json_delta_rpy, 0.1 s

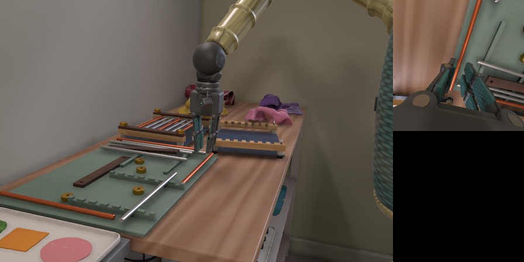R 618 -73 66, 0 0 -100, 98 18 0, 21. Base. Camera 147 862 366, 46 -86 -24, -88 -48 5

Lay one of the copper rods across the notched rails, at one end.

{"arm": {"position": {"x": -0.1, "y": 0.1, "z": -0.9}}}
